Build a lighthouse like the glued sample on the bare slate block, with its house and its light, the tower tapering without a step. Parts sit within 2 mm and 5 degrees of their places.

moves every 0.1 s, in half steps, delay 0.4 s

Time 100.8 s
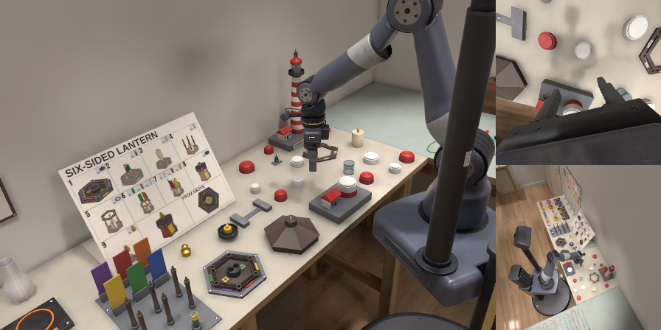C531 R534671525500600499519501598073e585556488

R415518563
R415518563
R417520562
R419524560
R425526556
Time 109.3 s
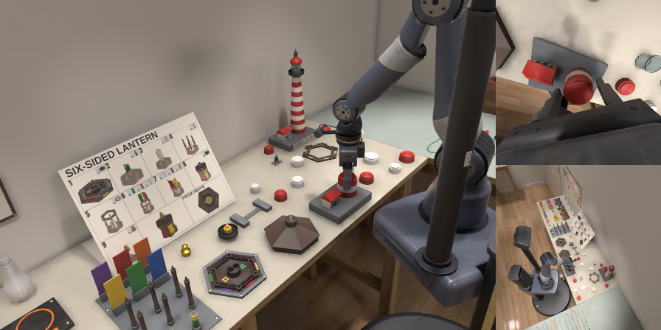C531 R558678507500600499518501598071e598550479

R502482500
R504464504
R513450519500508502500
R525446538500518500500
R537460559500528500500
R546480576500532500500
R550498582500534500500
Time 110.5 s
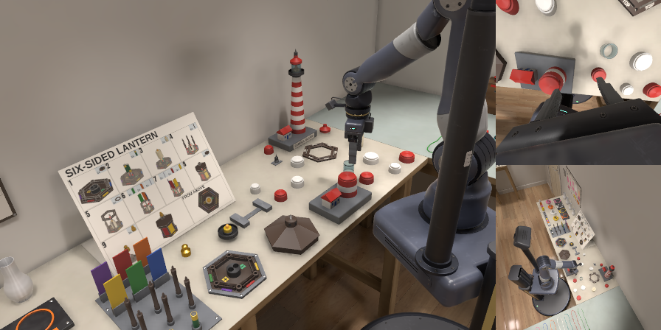C531 R568666523499600499542501591071e607548478

R546530576502534498500
R544536574500534500500
R541546567500532500500
R534552553502526498500
R522546532502516498500
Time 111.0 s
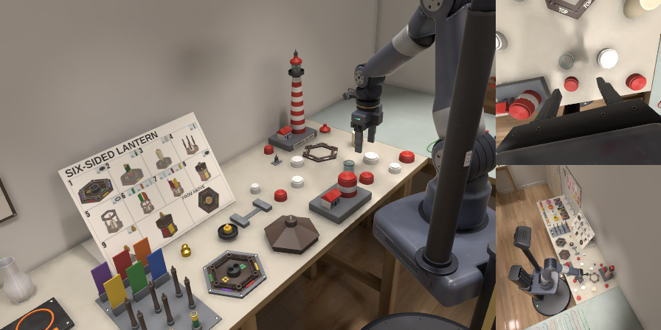C531 R581671544500600499568501573071e606551491

R509534513502508500500
R502516502
R500504498
R500498498500500500500
hold
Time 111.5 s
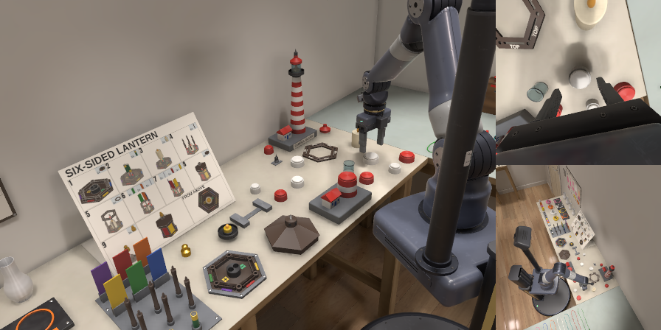C531 R590683560500600499585500553071e605559508

R500502498
R502514498
R502526498
R502532500
R500534500
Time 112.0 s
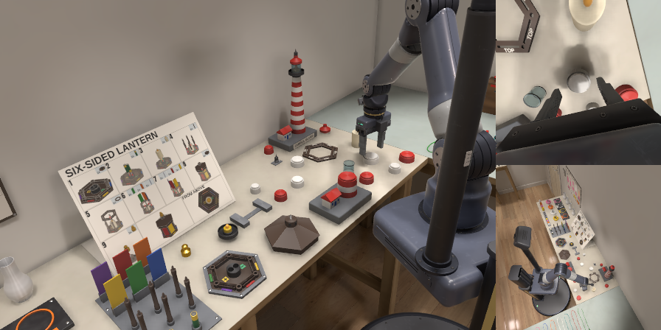C531 R590685560500600500585500552071e605559510

R500526500
R500514498
R502504498
R502502498
hold
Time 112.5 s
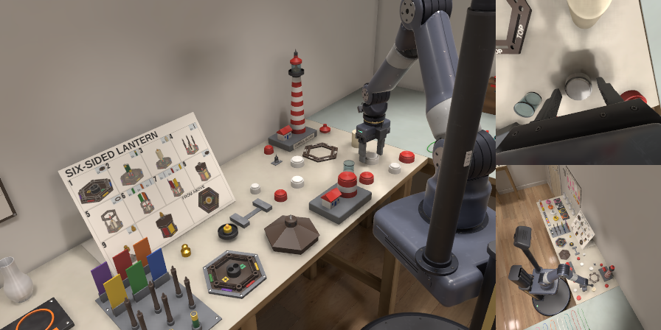C531 R590693560500600500585500552071e604563515

hold
hold
hold
R500498500500500500471
hold
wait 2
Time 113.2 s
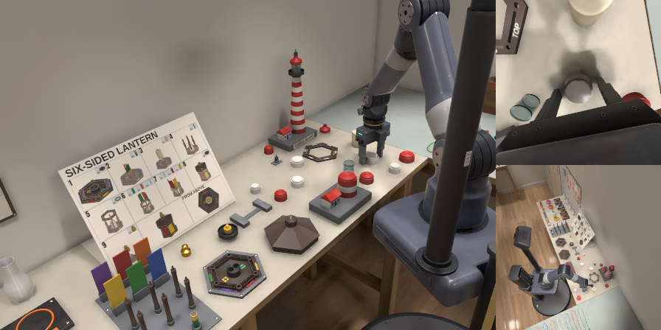C531 R590694560500600500585500552071e603564516

hold
hold
R502490498
R502474498
R493456483
R477442460
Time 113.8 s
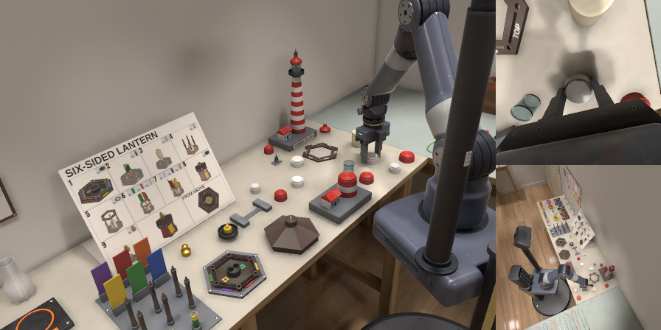C531 R590694560500600500585500552051e603564516

R465440439
R458446426
R454452418
R452456418
R451458416
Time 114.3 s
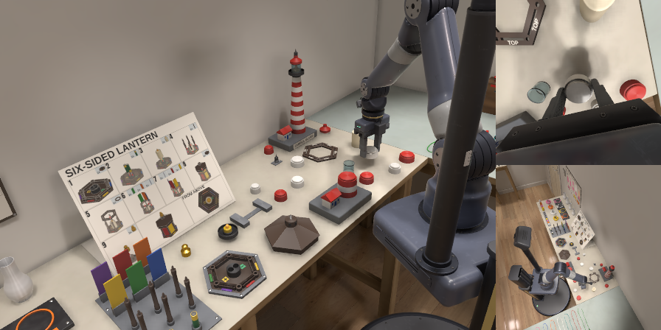C531 R587684554500600500585500552051e604558508

R453462416
R453464416
R451466416
R449468416
R452474418
